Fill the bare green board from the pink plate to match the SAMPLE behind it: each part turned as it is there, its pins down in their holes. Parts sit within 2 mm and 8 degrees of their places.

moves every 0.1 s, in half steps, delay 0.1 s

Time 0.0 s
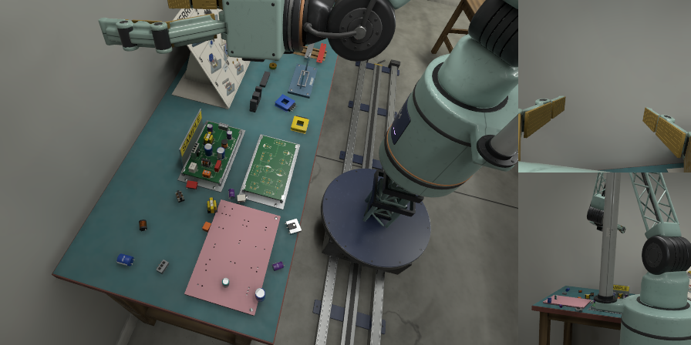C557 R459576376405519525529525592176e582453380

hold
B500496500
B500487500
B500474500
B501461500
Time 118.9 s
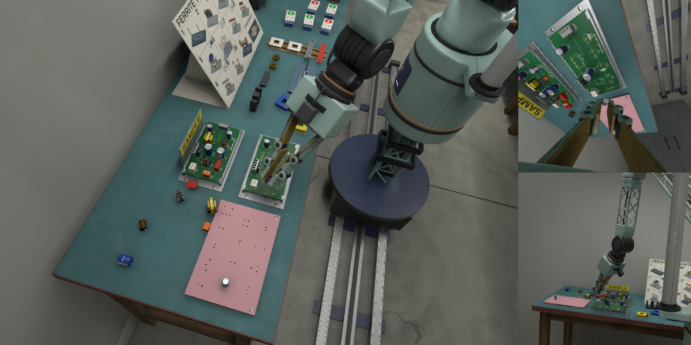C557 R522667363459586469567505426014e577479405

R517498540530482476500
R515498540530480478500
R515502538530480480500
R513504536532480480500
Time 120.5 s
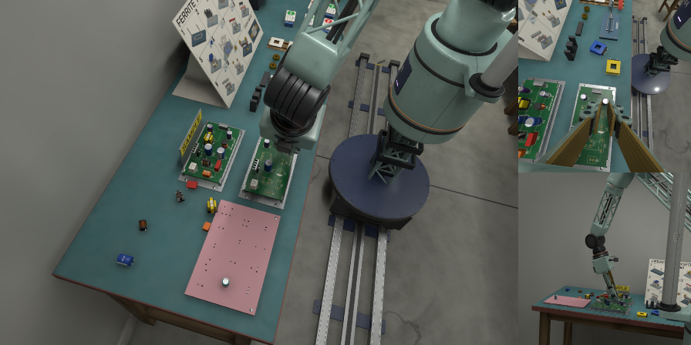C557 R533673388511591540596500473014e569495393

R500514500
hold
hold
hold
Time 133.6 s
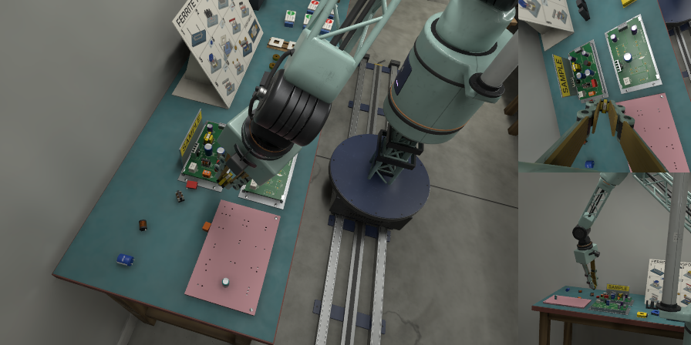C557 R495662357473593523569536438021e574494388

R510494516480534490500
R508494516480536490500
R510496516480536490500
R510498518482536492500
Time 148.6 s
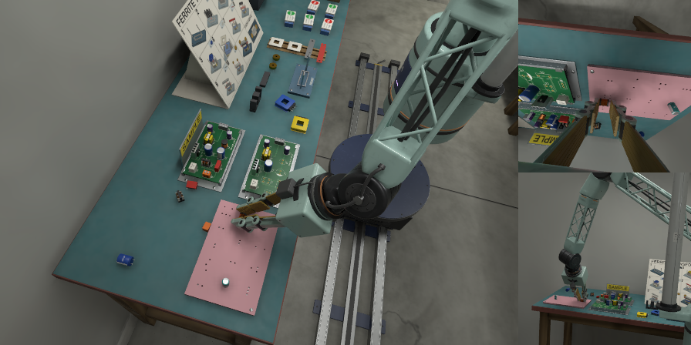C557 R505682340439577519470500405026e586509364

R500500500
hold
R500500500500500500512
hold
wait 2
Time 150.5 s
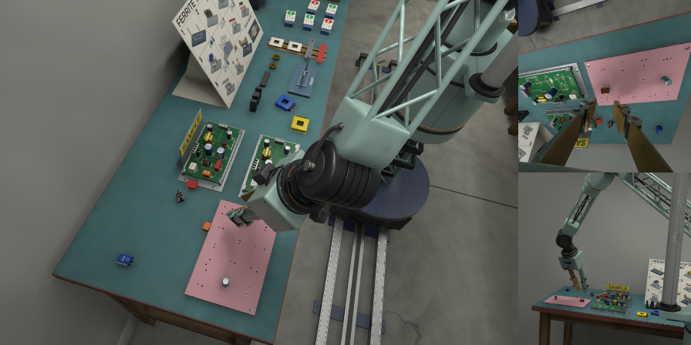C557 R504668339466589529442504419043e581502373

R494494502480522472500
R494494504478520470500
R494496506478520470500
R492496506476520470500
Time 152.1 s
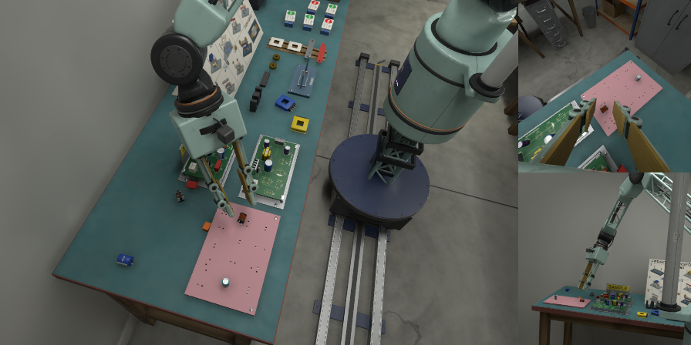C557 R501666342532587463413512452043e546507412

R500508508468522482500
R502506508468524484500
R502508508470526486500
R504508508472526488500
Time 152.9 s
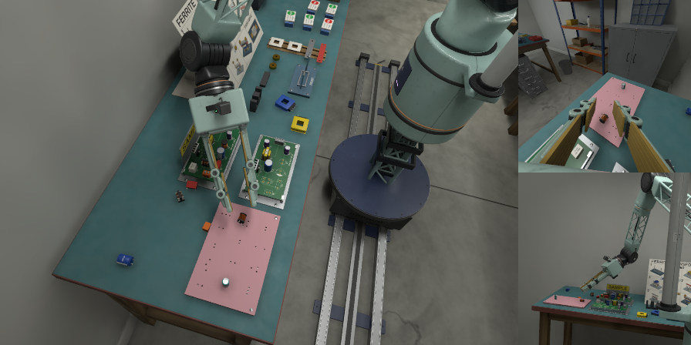C557 R502668345524558422403513479043e533515429

R510510504482534498500
R508510502486536502500
R508510502490536506500
R510514500494536512500
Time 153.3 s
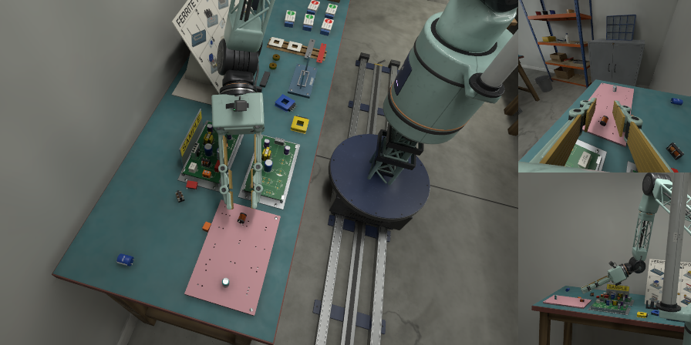C557 R503670346504546411401512502043e531517430

R510516498500534514500
R508522498504528514500
R504524498506520510500
R502524500504510506500
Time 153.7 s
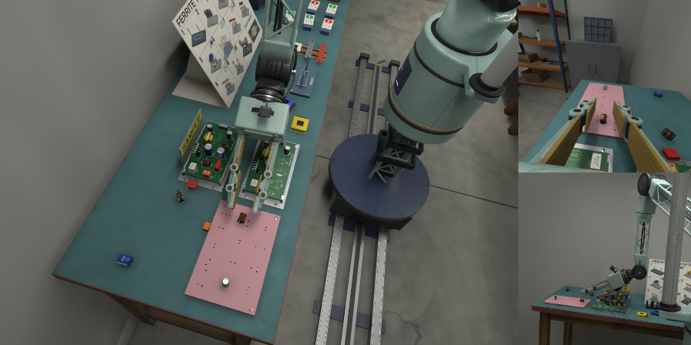C557 R505673345479544413403503524043e533518423

R502518498
R500512500
R500506498
hold
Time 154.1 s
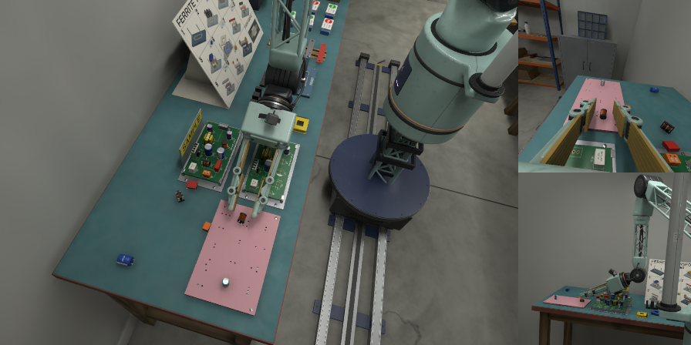C557 R506677346474545415404500529043e533521420

hold
hold
hold
R500492500506498504500
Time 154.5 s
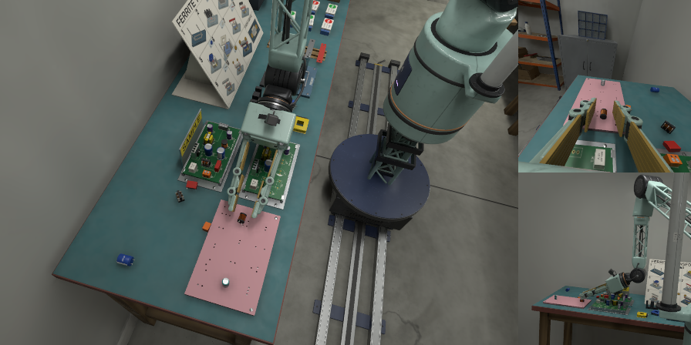C557 R505677345474545415404500529043e533521420

R500484500514496506500
R500478500524494510500
R498480498532492514500
R498482498538490513500
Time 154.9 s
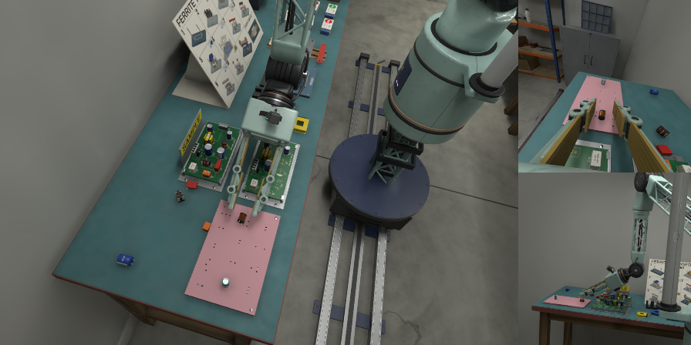C557 R505674345474553419404492525043e537514419

R498484498540490513500
R498484498540488513500
R498486498540488513500
R498488498540490513500
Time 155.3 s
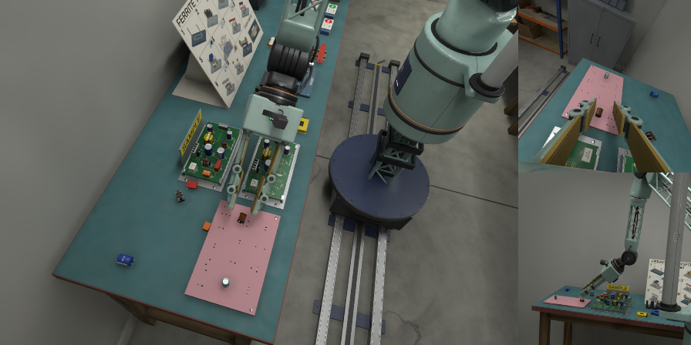C557 R505671345475569432403477512043e550499415

R498490496540490513500
R498490496540490511500
R498490496540490511500
R498490496540490511500
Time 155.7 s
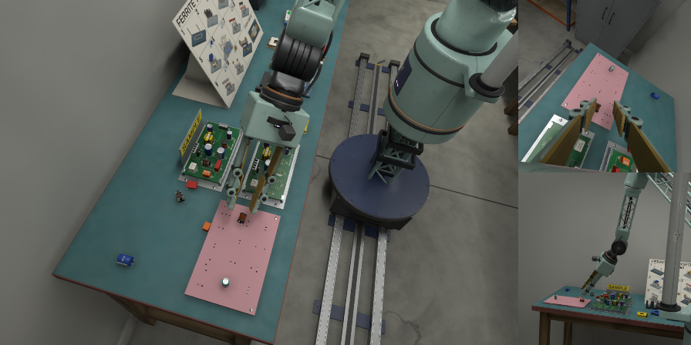C557 R504669345473582450405467497043e561490410

R498492494540490509500
R498494494540490509500
R498496494542490509500
R498494494542490507500
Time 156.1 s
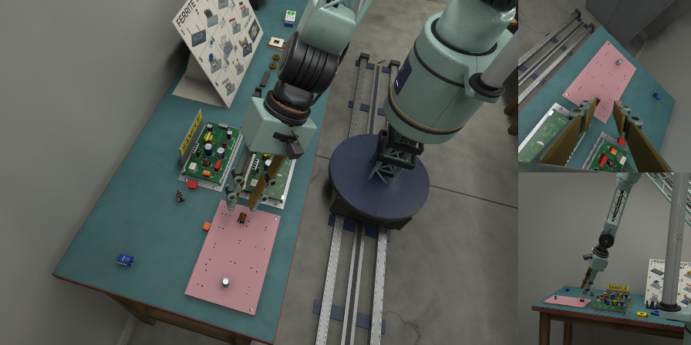C557 R504668344471591471409464480043e571486402

R494490492542492505500
R494494492542494503500
R496498492542494503500
R496500494542494503500
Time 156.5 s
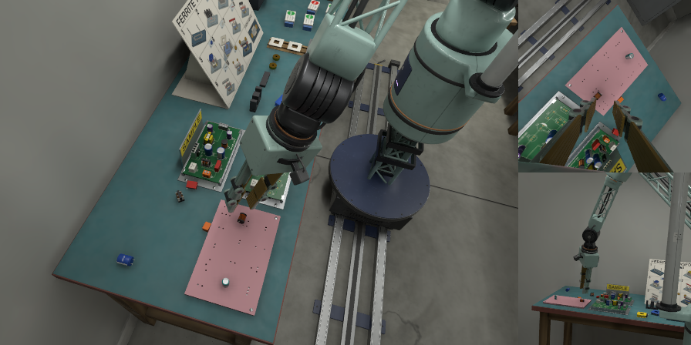C557 R504667343469595496411470465043e577487393

R496500494542494503500
R496502492542496501500
R496504494542498501500
R496506494542500499500
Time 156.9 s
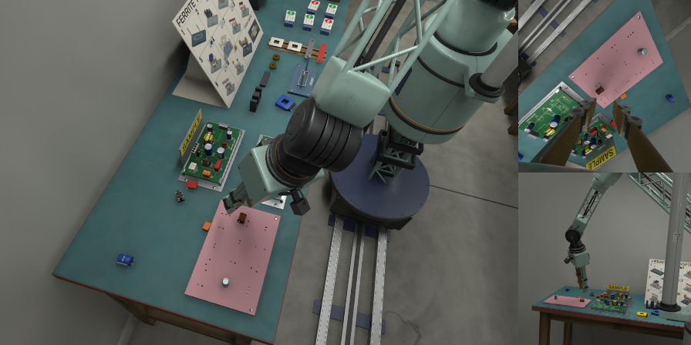C557 R503666342469593521413481454043e580495381

R496508494542500497500
R496510494536502497500
R498510496528502498500
R498510498518502500500
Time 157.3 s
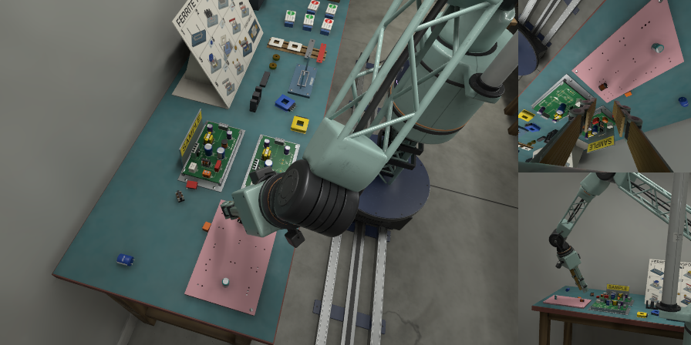C557 R502667341472585544413496452043e579509369

R498508500512500500500
R498506500
R500506500
hold
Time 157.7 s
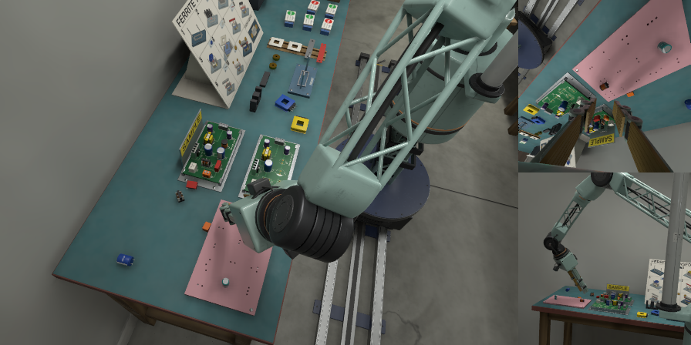C557 R502668340473582550412500452043e578516364

hold
hold
R500494502494500502500
R502488502486498504500
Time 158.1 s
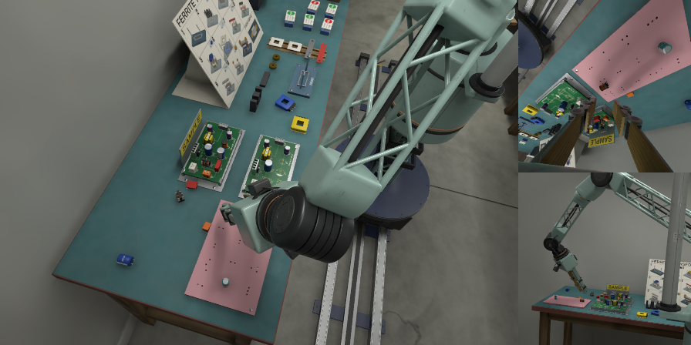C557 R502669340472582550412500452043e578517364

R504484506474498506500
R504488504464498505500
R504492506458500505500
R502494506456500503500
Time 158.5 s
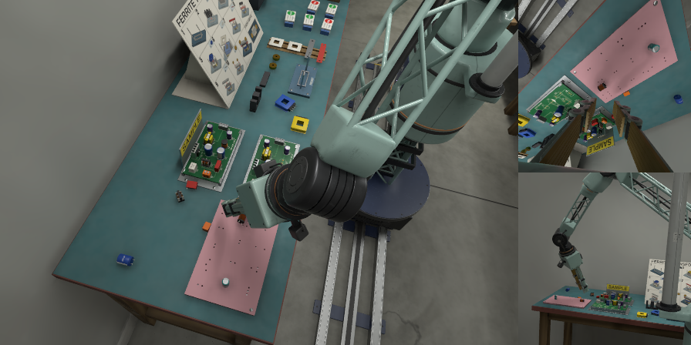C557 R503666341468588534413487452043e580505371

R504498504458502501500
R502500506458504499500
R502502504458506497500
R502502508458506497500
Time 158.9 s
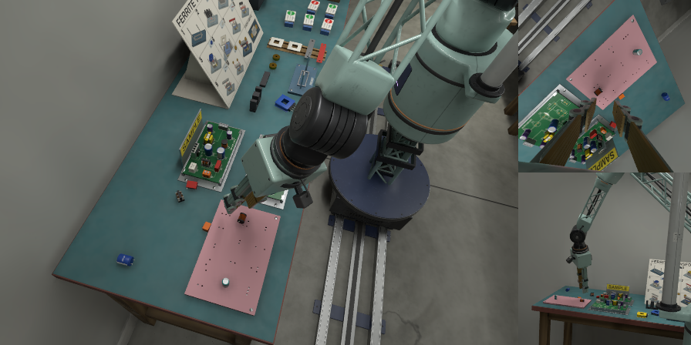C557 R503666342466594508413472459043e580492384

R502504506458506495500
R502506506458508493500
R500506506458510493500
R500510508460510493500
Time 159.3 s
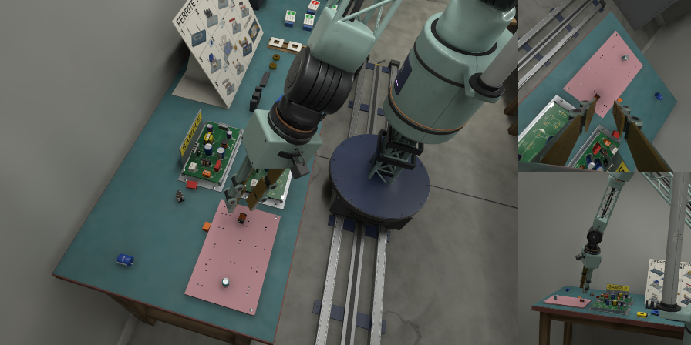C557 R504667343469593483410465473043e576486395

R504514508460510493500
R508516506460510491500
R506514506460510489500
R502512506460510489500
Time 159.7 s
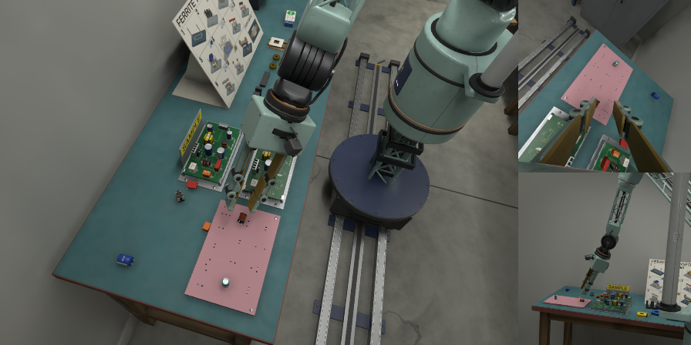C557 R504668344471587461407464490043e569486404

R502514506460510487500
R500514504462510487500
R500514504462510487500
R500516502462510487500
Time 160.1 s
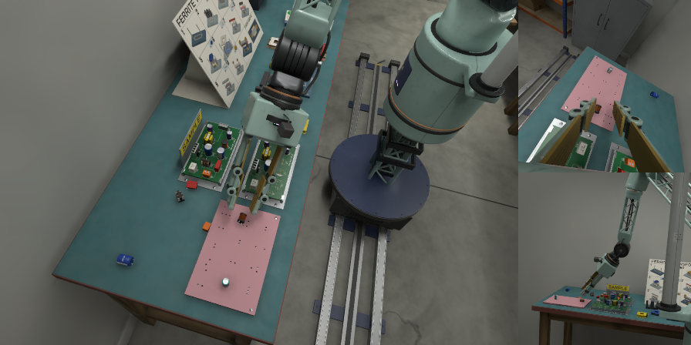C557 R505670345473577441404472506043e559492411

R500516502460510485500
R498518502460510485500
R500518504462510485500
R500518504462510487500
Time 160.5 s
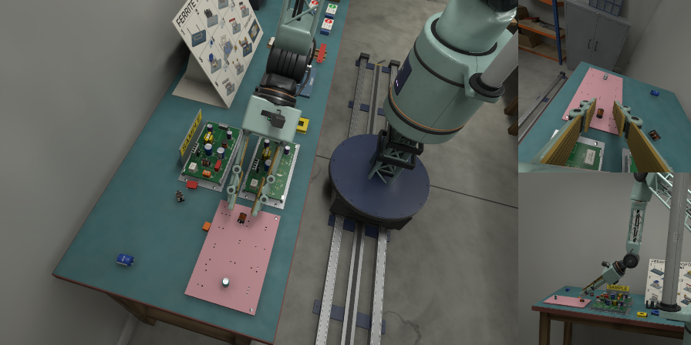C557 R505673345475562426403485520043e546503416

R498518502468508488500
R498518502474506490500
R500512500482504492500
R500510500488502496500
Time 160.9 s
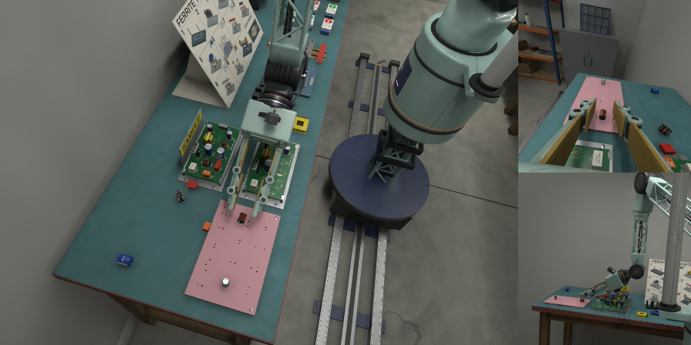C557 R505676345475548416404498527043e536516419

hold
R498506500
hold
hold
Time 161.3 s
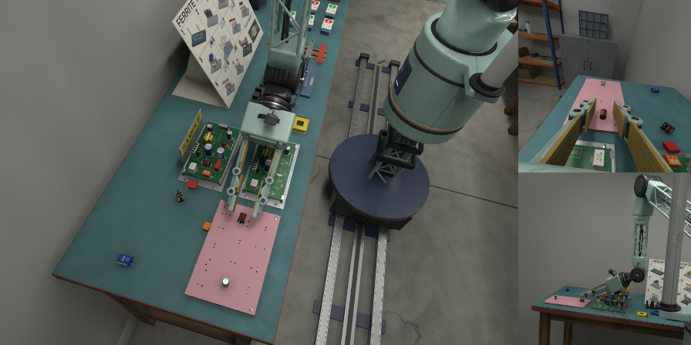C557 R505677345475545415404500528043e533521420

hold
hold
R500512500500500500484
R502522500
R502526500
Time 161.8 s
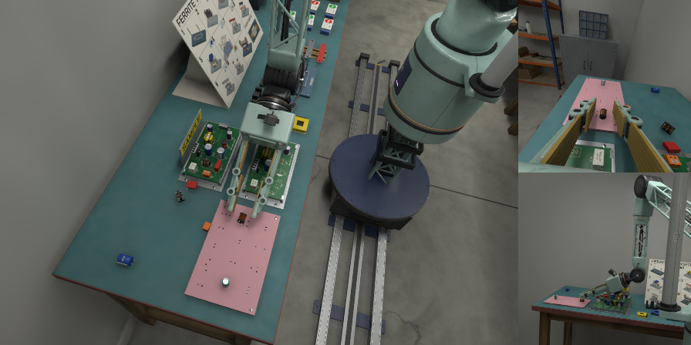C557 R505678345475545415404500528043e532522420

R500518500
R500512500
R500510500
hold
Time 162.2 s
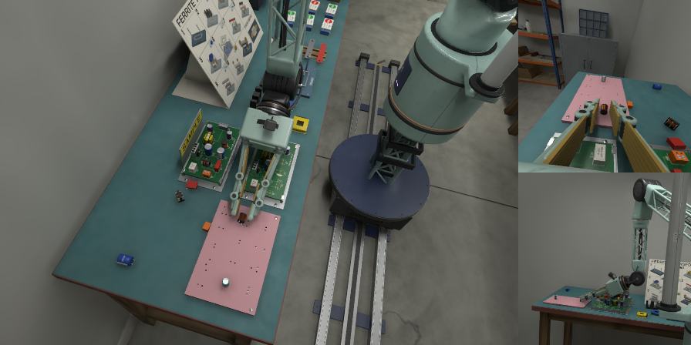C557 R505682345475545414404500528027e531526419

hold
hold
R500500500500500500472
R500500500
hold
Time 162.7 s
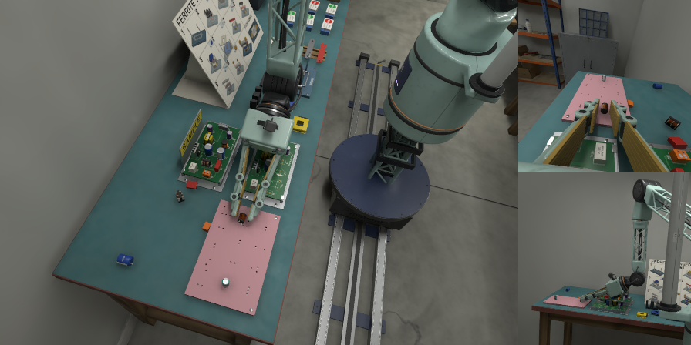C557 R505683345475545414404500528027e530526419

hold
hold
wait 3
R500484500
R502468502502500500500
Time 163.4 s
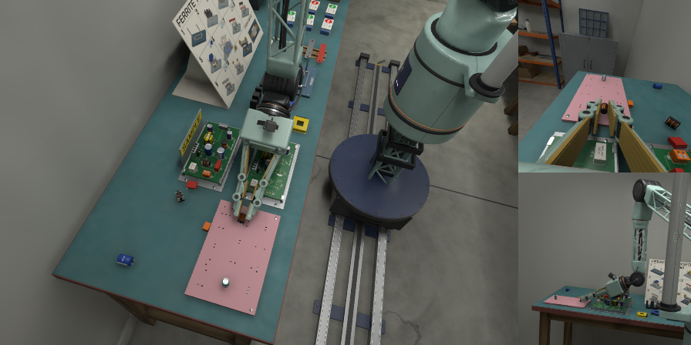C557 R505683345475545414404500528016e530526419

R508450512512498502500
R514446520524494506500
R518454526532492508500
R522468530538492509500
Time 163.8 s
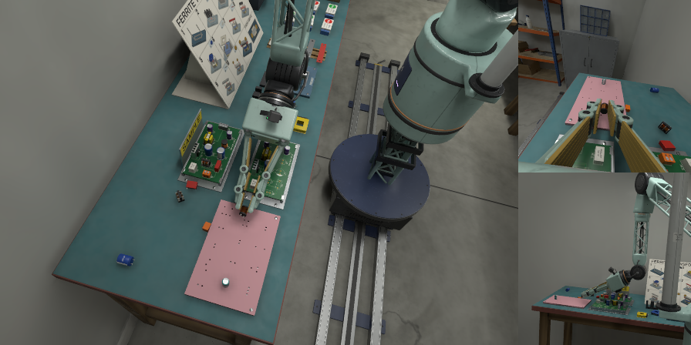C557 R507674347475550417404496526016e537514421

R522478530540490509500
R524482532540490507500
R522486532540490507500
R522488530540490507500
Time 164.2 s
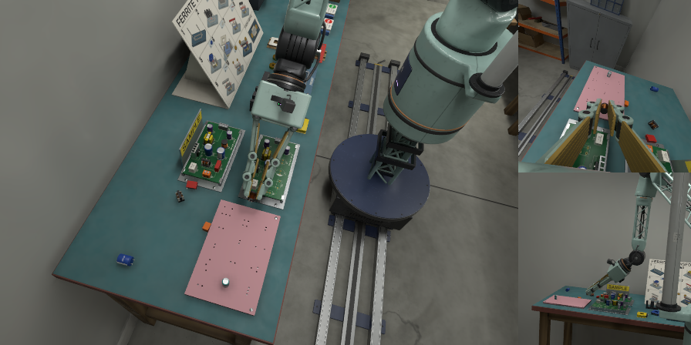C557 R511669354476568430403484517016e550495421

R522490530542490507500
R522494530542490505500
R524496528542488505500
R524496528542488505500
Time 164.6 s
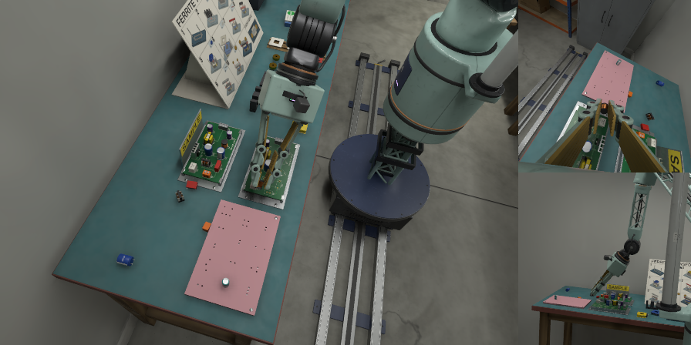C557 R516667360477583448403476504016e563483419

R522496528542488505500
R522498530540488505500
R522502528540488503500
R522502528540488503500
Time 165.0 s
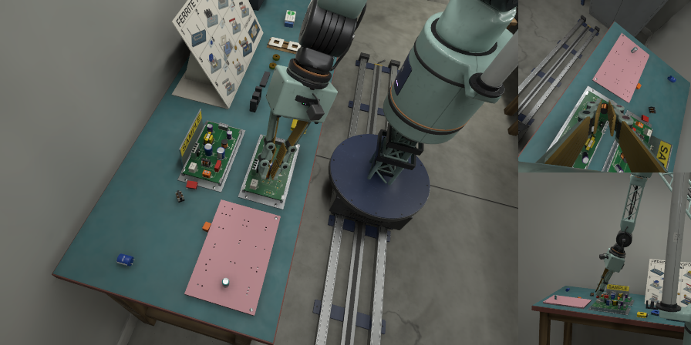C557 R521666366477593470404473489016e574477414

R522502526542490501500
R520504526542490501500
R524508526542490499500
R520508526542488499500
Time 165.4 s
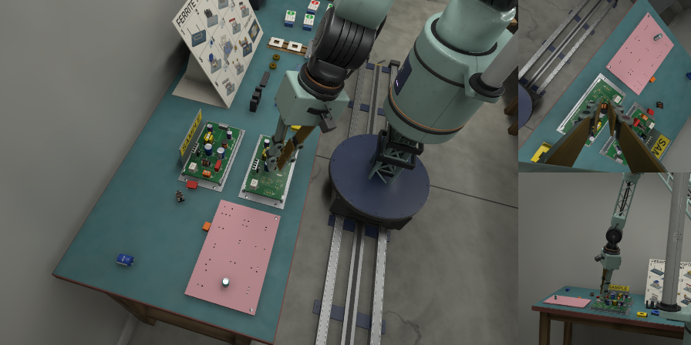C557 R526667372478597494406477474016e580476406

R522512526542488497500
R520514524540490497500
R520518524540490497500
R518522522540490497500
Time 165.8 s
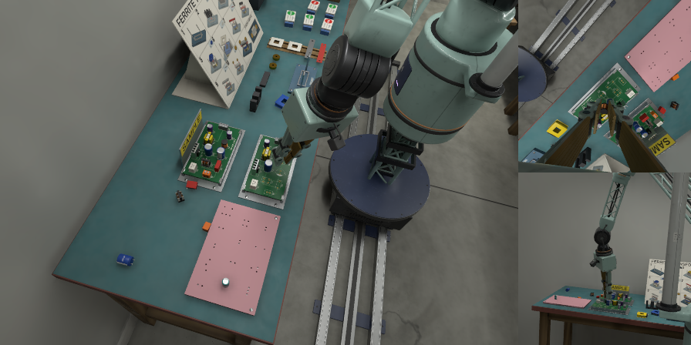C557 R530669377479596518409487461016e583480396

R516526518534492498500
R510530512526496498500
R506528508516498498500
R502522502
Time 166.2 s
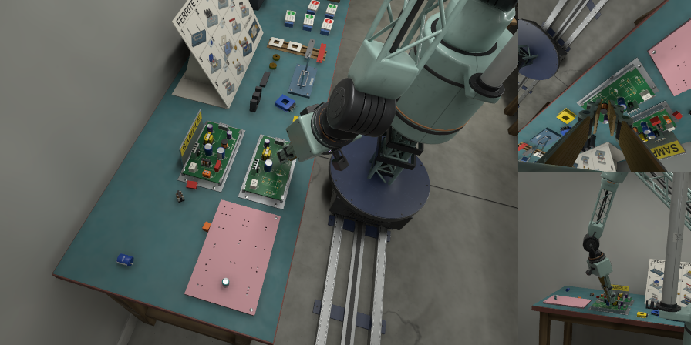C557 R533673381479590538411499455016e583490384

hold
R500504498
hold
hold
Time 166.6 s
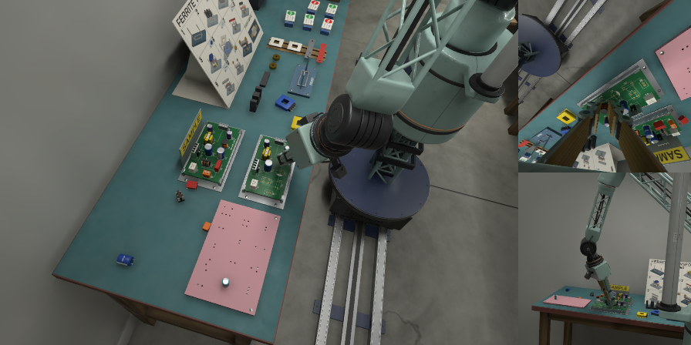C557 R533676381480589541411500455016e582493381

hold
R500504500
R500508500
R500510500
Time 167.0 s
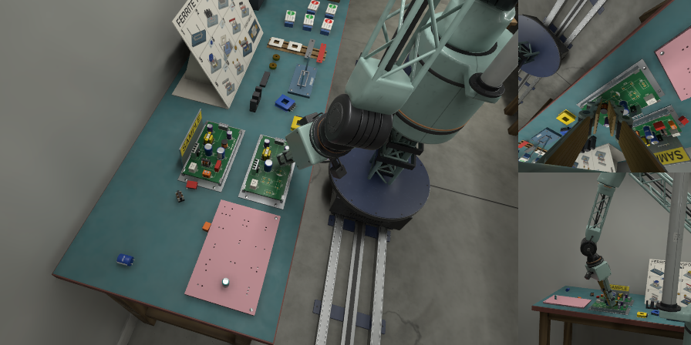C557 R533677381480589541411500455016e582493381

R500508500
R500506500
R500506500
hold
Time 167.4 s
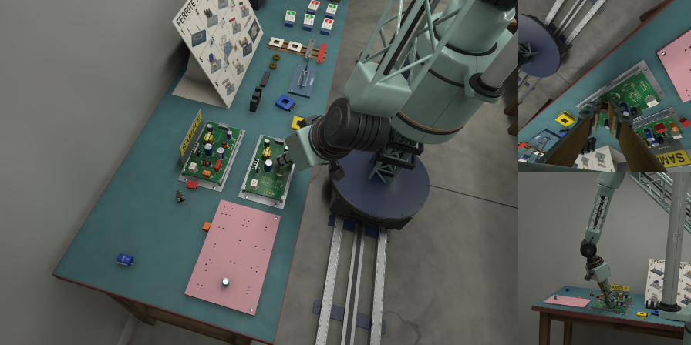C557 R533679381480589541411501455016e581494381

hold
hold
R500502500
R500504502500500500510
R500504502500500500508
